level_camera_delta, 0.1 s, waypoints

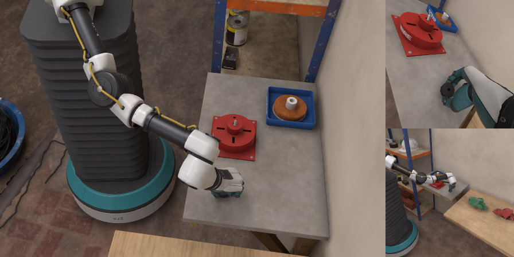R 103 1006 600, 0 100 1, 89 0 46, 28, tips 15 25 124, 24 70 126, 6 68 124, -10 40 62, -21 39 56. Base. Camera 1884, 1 77 64, 100 -1 0

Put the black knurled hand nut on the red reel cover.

R500450510500490500484t502530489i498480494m500486495r500500496l500500497 B500500500
